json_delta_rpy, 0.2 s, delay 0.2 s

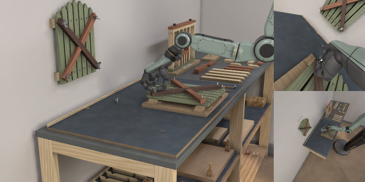R 622 133 77, 0 0 -100, 96 27 0, 6, tips 21 38 129, 24 74 131, 8 52 89, -13 48 79. Base. Camera -33 1626 580, 43 -86 -29, -90 -44 -2

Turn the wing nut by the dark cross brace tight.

{"arm": {"position": {"x": 0.3, "y": -0.1, "z": 0.2}, "rotation": {"roll": -0.1, "pitch": -0.1, "yaw": -0.2}, "grip": 0.04, "thumb": {"thumb_x": 0.5, "thumb_y": 0.1, "thumb_z": -0.9}}}
